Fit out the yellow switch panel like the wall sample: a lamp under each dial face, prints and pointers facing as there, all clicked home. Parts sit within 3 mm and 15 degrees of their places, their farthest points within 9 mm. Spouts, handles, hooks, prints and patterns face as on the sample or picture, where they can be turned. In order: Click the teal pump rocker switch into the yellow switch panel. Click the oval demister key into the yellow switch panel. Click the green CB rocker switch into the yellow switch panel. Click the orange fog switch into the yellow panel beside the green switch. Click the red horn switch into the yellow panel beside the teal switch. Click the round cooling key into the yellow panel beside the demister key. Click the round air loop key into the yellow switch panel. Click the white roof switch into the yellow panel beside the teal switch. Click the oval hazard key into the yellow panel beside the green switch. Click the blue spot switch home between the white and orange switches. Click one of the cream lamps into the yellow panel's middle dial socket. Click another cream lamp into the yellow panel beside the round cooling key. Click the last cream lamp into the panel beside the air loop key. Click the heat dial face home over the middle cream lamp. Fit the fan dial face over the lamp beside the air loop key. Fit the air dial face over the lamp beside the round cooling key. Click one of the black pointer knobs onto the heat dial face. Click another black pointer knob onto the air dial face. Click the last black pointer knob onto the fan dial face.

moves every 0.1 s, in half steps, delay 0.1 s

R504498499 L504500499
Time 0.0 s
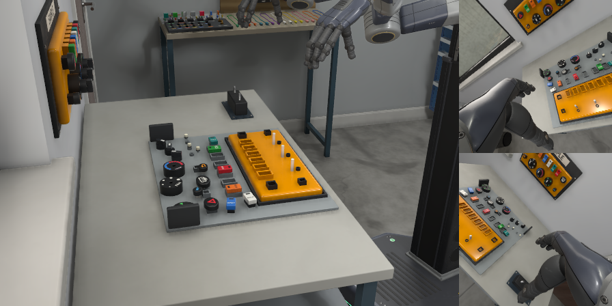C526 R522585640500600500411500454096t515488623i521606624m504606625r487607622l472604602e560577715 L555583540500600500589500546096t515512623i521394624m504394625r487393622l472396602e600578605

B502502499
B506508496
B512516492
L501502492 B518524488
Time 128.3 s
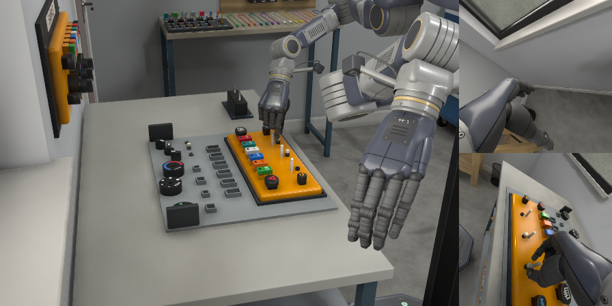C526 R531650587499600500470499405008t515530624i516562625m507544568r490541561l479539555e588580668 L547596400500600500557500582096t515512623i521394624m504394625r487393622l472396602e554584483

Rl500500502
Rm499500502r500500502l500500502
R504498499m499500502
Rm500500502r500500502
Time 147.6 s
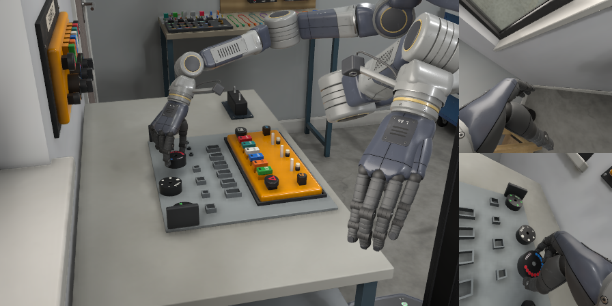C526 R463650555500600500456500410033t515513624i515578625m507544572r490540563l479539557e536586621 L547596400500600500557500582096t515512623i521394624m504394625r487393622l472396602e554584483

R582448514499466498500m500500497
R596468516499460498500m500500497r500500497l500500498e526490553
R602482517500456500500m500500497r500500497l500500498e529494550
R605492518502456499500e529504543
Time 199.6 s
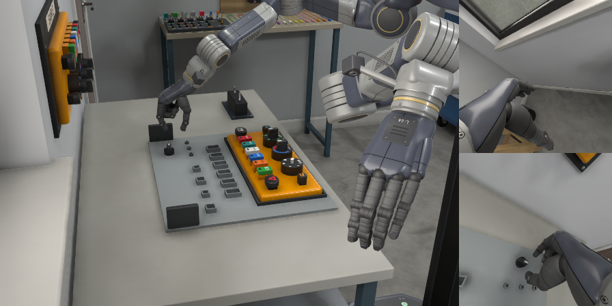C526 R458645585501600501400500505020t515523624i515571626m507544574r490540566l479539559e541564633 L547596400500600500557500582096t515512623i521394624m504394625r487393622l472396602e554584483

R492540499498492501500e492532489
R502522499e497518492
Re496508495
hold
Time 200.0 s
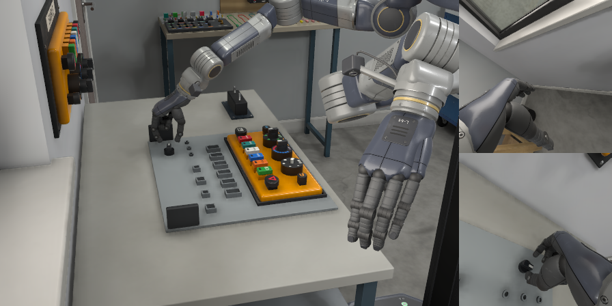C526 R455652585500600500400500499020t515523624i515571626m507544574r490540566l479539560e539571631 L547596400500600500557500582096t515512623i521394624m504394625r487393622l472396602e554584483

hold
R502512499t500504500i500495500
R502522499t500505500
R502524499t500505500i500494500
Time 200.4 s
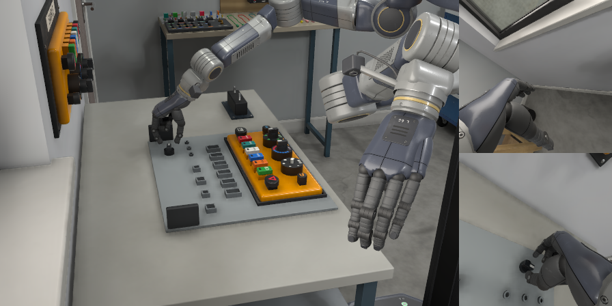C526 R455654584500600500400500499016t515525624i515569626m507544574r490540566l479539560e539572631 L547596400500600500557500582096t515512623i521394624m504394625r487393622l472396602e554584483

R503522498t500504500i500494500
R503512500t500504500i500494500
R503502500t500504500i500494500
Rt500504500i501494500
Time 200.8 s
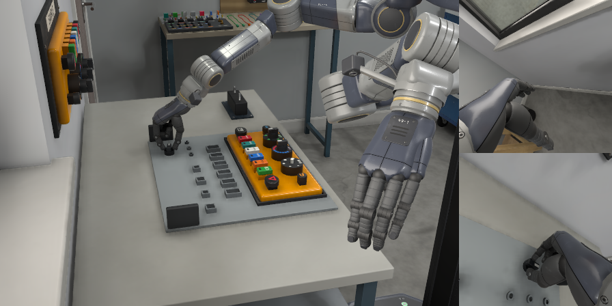C526 R455658584500600500400500499008t515530624i515562626m507544574r490540566l479539560e538575630 L547596400500600500557500582096t515512623i521394624m504394625r487393622l472396602e554584483

Rt500505500i501493500
Rt500500499i501492500
Rt500501500i501492499
Rt500507498i501492497m500500499r500500499
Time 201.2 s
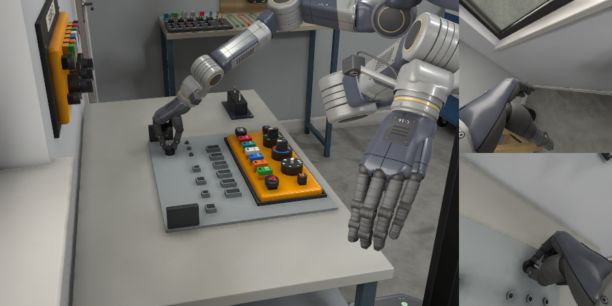C526 R455658584500600500400500499004t515531624i516556627m507544574r490540566l479539560e538575630 L547596400500600500557500582096t515512623i521394624m504394625r487393622l472396602e554584483

R503498500t501514496i502489495m500500497r500500497l500500497
R504488499t502518495i503486494
R506472498500498500500t502516495i503484493m500500497r500500497l501500497
R515448494500492500500t501514496i502486495m500500497r500500497l501501498e507466512 Le500500500
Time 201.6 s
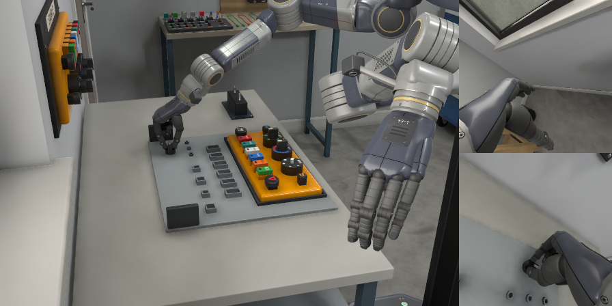C526 R455656584500600500400500499003t515532625i517557626m507544571r490540563l479539557e539574630 L547596400500600500557500582096t515512623i521394624m504394625r487393622l472396602e554584483

R529432489500484500500t501509497i501490496m500500497l501501498e514454522
R552434479500470500500t501508498i501491497m500500497r500500497l500500498e523460535
R572446470500456500500m500500497r500501497l500500498e532466544
R584464463500450500500m500500497e533478542
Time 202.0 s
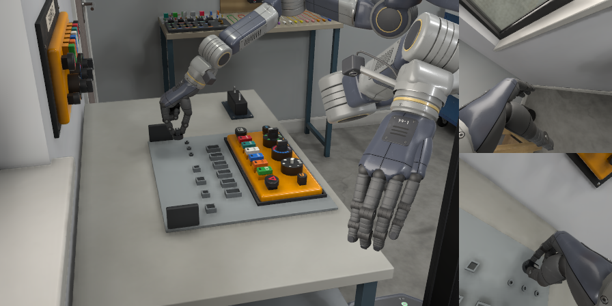C526 R463643580500600500402500481004t515532625i516557626m507544568r490540560l479540554e542565636 L547596400500600500557500582096t515512623i521394624m504394625r487393622l472396602e554584483

R589482459500446500500t501510497i502489496m500500497l500501498e530494538
R591492458499444498500t501511497i502488496r500501498e528504534
R589496459499444498500t501513496i502486495m500501498e525512531
R591500458500442500500t501514495i502485494r500501499l500501499e519526526
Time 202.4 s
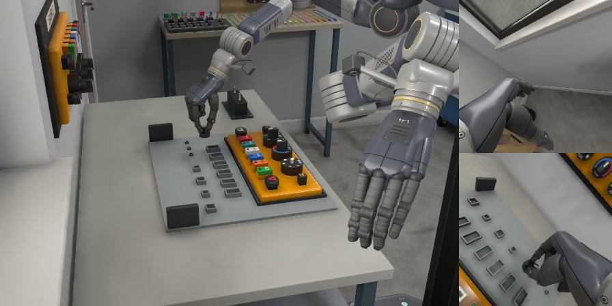C526 R483639572500600500418500443004t515532625i517557626m507544564r490541557l478541552e549562645 L547596400500600500557500582096t515512623i521394624m504394625r487393622l472396602e554584483

R593500457500442500500t501516495i502483494r499501499e515530521
R594500459499444498500m500500499e512526513
R592502460499444498500r500501499e507532510
R589498459500444500500r500501499e502534506
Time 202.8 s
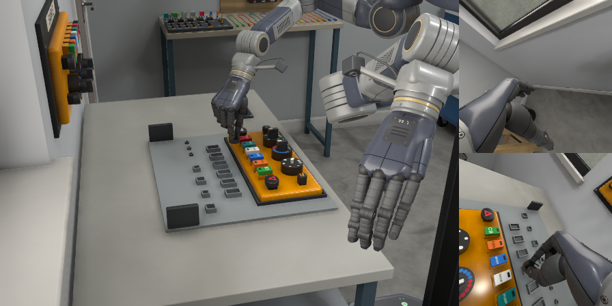C526 R503640563500600500450500414004t515532624i516557626m507545563r490542556l478542551e554567650 L547596400500600500557500582096t515512623i521394624m504394625r487393622l472396602e554585483

R591498458500444500500e495528496
R594502459499444498500t501514496i503485494e490530490
R589500459499444498500t501513497i502486495e485522486
R583500461500448500500t501514496i502485494e480522480
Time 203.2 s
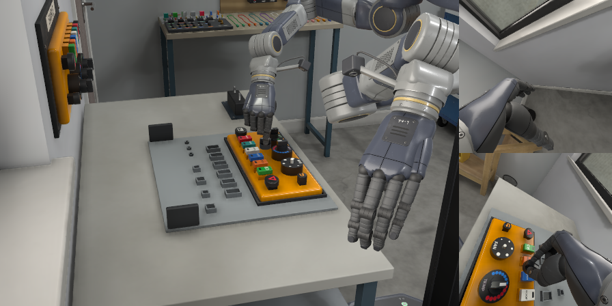C526 R523639553500600500491500400004t515532625i516556626m507545563r490543556l478542551e553573650 L547596400500600500557500582096t515512623i521394624m504394625r487393622l472396602e554584483

R574502466500454500500t501513496i502487495e479520478
R551512478502470499500t501509498i502491497e482520479
R526520491502486499500t501508498i502492497m500500501r500500501e489520485
R510512497500494500500m500500502l501500501e495510494
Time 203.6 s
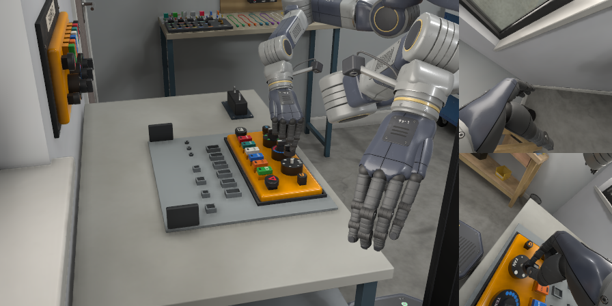C526 R536641547500600500520500402004t515532625i516557626m507545563r490543556l478542551e549577645 L547596400500600500557500582096t515512623i521394624m504394625r487393622l472396602e554584483

Rr500500501e498502497
Rr500500501
hold
R503500500
R503502500497502500500
R504504499497504500500
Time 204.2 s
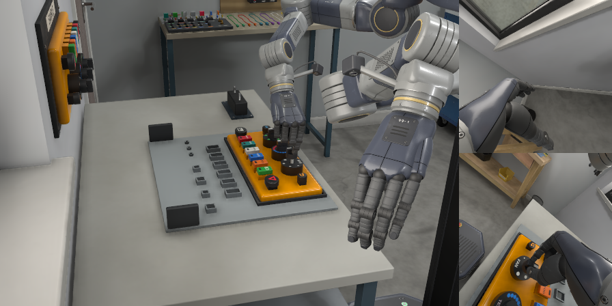C526 R537642547500600500521500402004t515532625i517557626m507545564r490543558l479542552e549578645 L547596400500600500557500582096t515512623i521394624m504394625r487393622l472396602e554584483

R503508498
R502510499498502501500
R502508499
R503508500
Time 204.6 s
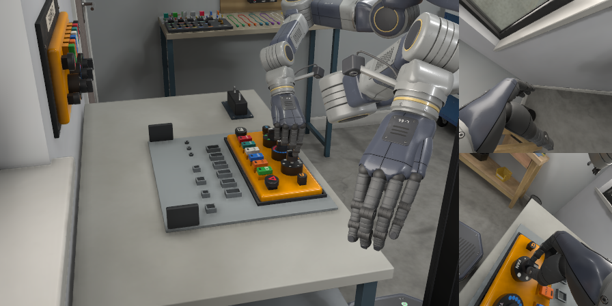C526 R537644546500600498519499402004t515532625i517557626m507545565r490543558l479542552e550579645 L547596400500600500557500582096t515512623i521394624m504394625r487393622l472396602e554584483

R503508500
R501508502
hold
hold
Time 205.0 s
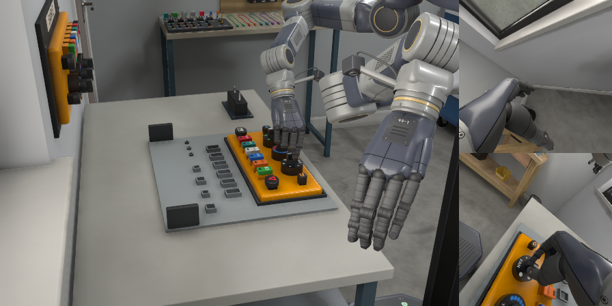C526 R537646546500600498519498402004t515532625i517557626m507545565r490543558l479542552e550581645 L547596400500600500557500582096t515512623i521394624m504394625r487393622l472396602e554584483

R501506502t501510497i501489496
R501510502t501512496i502486495m500500499r500500499
R501516502t501514496i502485495l500500499
R501524502t501516495i502483494
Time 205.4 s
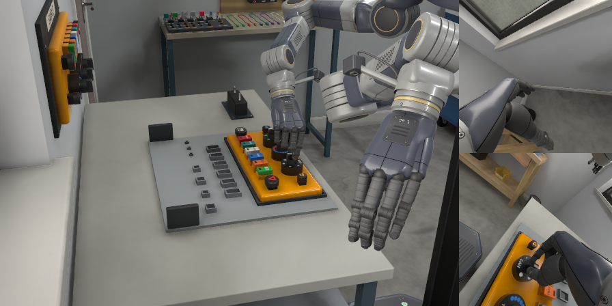C526 R537646546499600498519498402004t515532625i517557626m507545564r490542557l479542552e550581645 L547596400500600500557500582096t515512623i521394624m504394625r487393622l472396602e554584483

R501530502t501518494i502482493m500500499r500501499
R500534503t502519494i503482492e496508495
R500534503e498508497
R500532503e499516496
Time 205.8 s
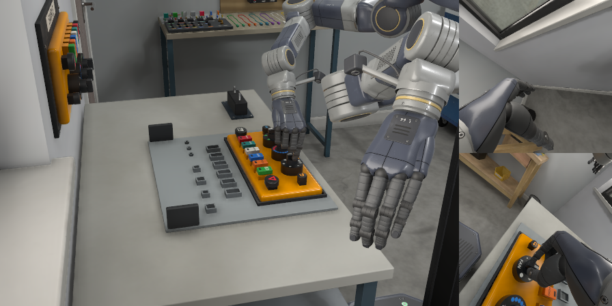C526 R537646546499600497519498402005t515531624i516556626m507545563r490543556l478542551e550581645 L548595400500600500557500582096t515512623i521394624m504394625r487393622l472396602e554584483

R501522504
R501512504
R502502503
R502496503
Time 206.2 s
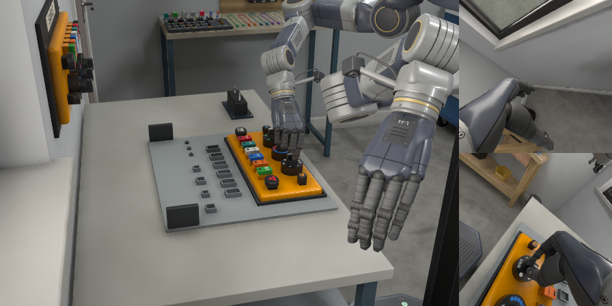C526 R537646546499600498519499402004t515531625i517556626m507545563r490543556l478542551e549581645 L547596400500600500557500582096t515512623i521394624m504394625r487393622l472396602e554585483

R502494503
Rt501516495i502483494
Rt501518495i502481493
Rt501518494i502480492
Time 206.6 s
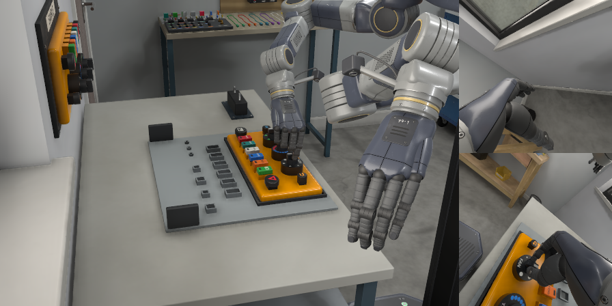C526 R537646547500600498519498402004t515532624i517557626m507545563r490543556l478542551e550581645 L547596400500600500557500582096t515512623i521394624m504394625r487393622l472396602e554584483

hold
hold
R502500499t502516495i503483493
R503502500t501502499i501499498m500499503r500498502l501499502
Rt500482500i499521500m500500506r500496505l500499503
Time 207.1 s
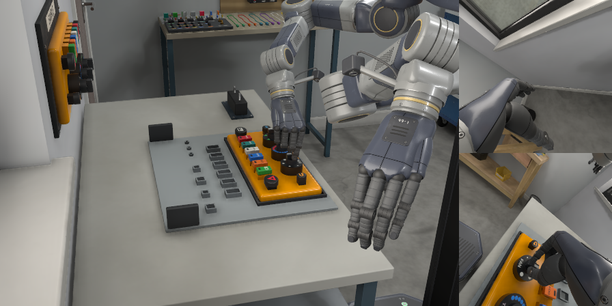C526 R537646546500600498519498402004t514533625i516557626m507545563r490543556l478542551e550581645 L547596400500600500557500582096t515512623i521394624m504394625r487393622l472396602e554584483

R503498500t501472500i499530500m499499510r500498508l501498507
R503486500t501471500i499528500l500499504
R501470502t500485499
R500448507t500496499m500500502r500500502l500500502e502468506
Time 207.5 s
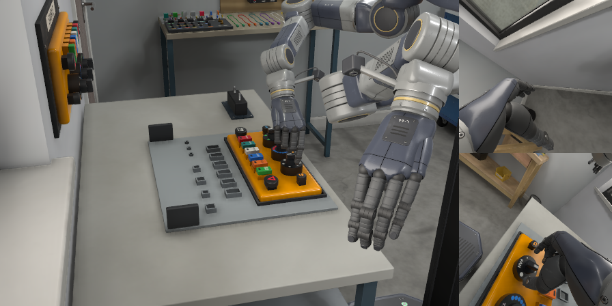C526 R537645546500600498519498402041t515508625i515585626m506544573r490540564l479540557e550580646 L547596400500600500557500582096t515512623i521394624m504394625r487393622l472396602e554584483

R500428517500502500500e509456513
R498420534502504499500t500501500e524462527 Le500498500
R495424551502506499500e540468538 Le500498500
R492438570500508500500e555478544
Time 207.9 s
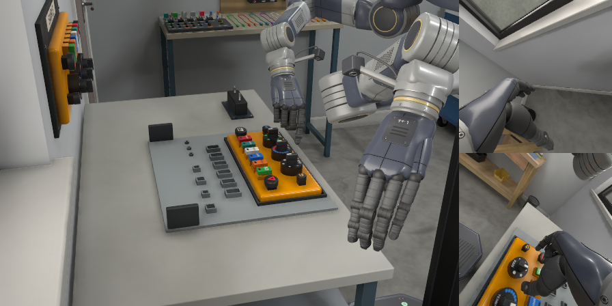C526 R536631550500600499518499402047t515504624i515589626m506544574r490540566l479540559e553572649 L547596400500600500557500582096t515512623i521394624m504394625r487393622l472396602e554584483

R490454584500508500500e567488550
R488470593502510499500e573496548
R486482597502512499500e573504543
R486492597502510499500e572510537
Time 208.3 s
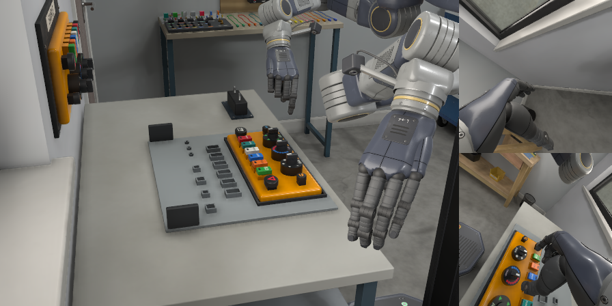C526 R534620568499600499511499401047t515504624i515589626m506544574r490540566l479540559e568569661 L547595400500600500557500582096t515512623i521394624m504394625r487393622l472396602e554584483

R486498597500510500500e567508528
R486502597502512499500e564508523
R486498597502512499500e555510517
R487498591502510499500e544506513
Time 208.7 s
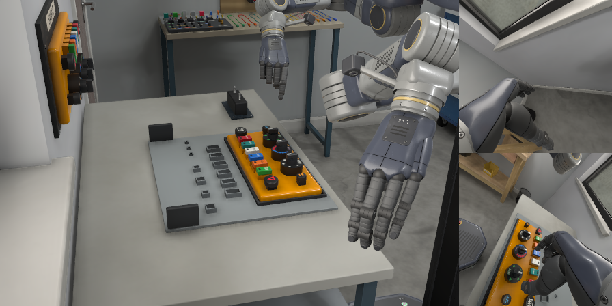C526 R530619590500600499502499400047t515504624i515589626m506544574r490540566l479540559e584571668 L547596400500600500557500582096t515512623i521394624m504394625r487393622l472396602e554584483

R491500579503508500500e536502508
R493504555503506500500e520502503
R496506532500504500500e511504502
R501504514
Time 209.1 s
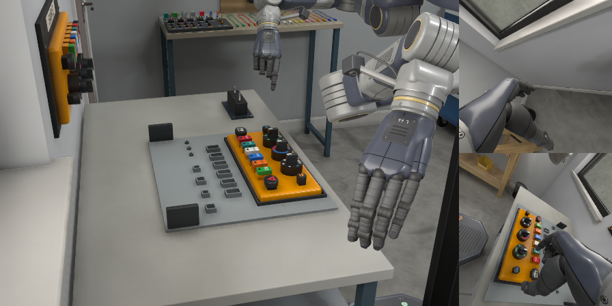C526 R528619607500600500495500400047t515504624i515589626m506544574r490540566l479540559e593572670 L547596400500600500557500582096t515512623i521394624m504394625r487393622l472396602e554584483

hold
hold
hold
hold
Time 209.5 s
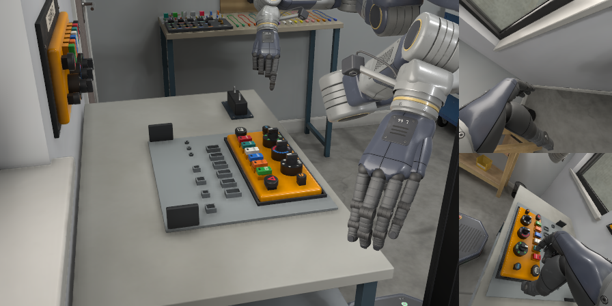C526 R528620609500600499494499400047t515504624i515589626m506544574r490540566l479540559e594573670 L547596400500600500557500582096t515512623i521394624m504394625r487393622l472396602e554584483

R500498497
hold
hold
hold
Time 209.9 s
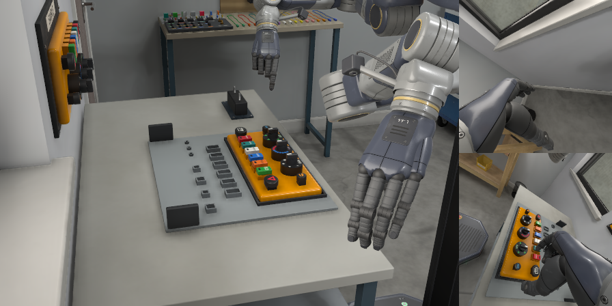C526 R527620609500600499495499400047t515504624i515589626m506544574r490540566l479540559e594573670 L547596400500600500557500582096t515512623i521394624m504394625r487393622l472396602e554584483

hold
hold
hold
hold
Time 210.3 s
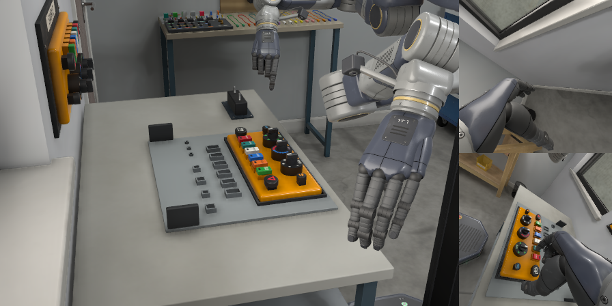C526 R527620609500600499494499400047t515504624i515589626m506544574r490540566l479540559e594573670 L547596400500600500557500582096t515512623i521394624m504394625r487393622l472396602e554584483

hold
hold
hold
hold
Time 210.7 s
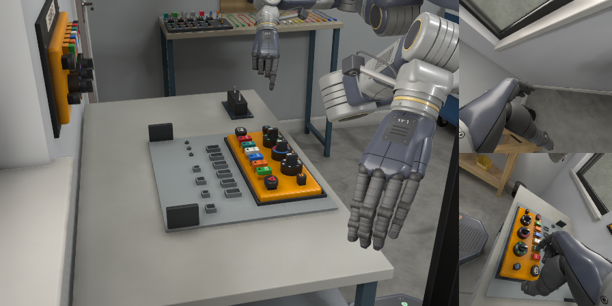C526 R527620609500600499494499400047t515504624i515589626m506544574r490540566l479540559e594573670 L547596400500600500557500582096t515512623i521394624m504394625r487393622l472396602e554584483

done
